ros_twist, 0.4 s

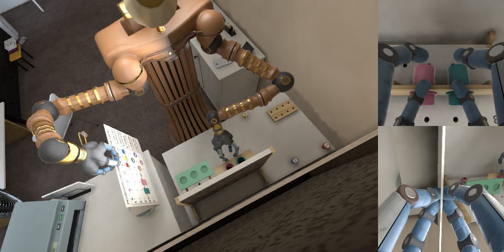R 440 -496 1351, 1 21 -98, 75 65 15, 3, tips 0 -11 178, 12 0 178, 0 12 178, -11 0 178. L 585 22 923, 61 -4 -79, -51 74 -43, 60, tips 0 40 179, 40 0 179, 0 -40 179, -40 0 179. Base. Camera 854 -187 2141, -43 7 -90, 48 86 -17

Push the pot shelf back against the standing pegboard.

right_twist: {linear: {x: 0.000, y: 0.000, z: 0.000}, angular: {x: 0.00, y: 0.00, z: 0.00}}
right_gripper: {position: 0.000}
right_thumb: {thumb_x: 0.000, thumb_y: 0.000, thumb_z: 0.000}
right_index: {index_x: 0.000, index_y: 0.000, index_z: 0.000}
right_middle: {middle_x: 0.000, middle_y: 0.000, middle_z: 0.000}
right_ring: {ring_x: 0.000, ring_y: 0.000, ring_z: 0.000}
left_twist: {linear: {x: -0.037, y: 0.001, z: 0.001}, angular: {x: 0.00, y: 0.00, z: 0.02}}
left_gripper: {position: 0.060}
left_thumb: {thumb_x: 0.000, thumb_y: 0.000, thumb_z: 0.000}
left_index: {index_x: 0.000, index_y: 0.000, index_z: 0.000}
left_middle: {middle_x: 0.000, middle_y: 0.000, middle_z: 0.000}
left_ring: {ring_x: 0.000, ring_y: 0.000, ring_z: 0.000}
cmd_vel: {linear: {x: 0.000, y: 0.000}, angular: {z: 0.000}}
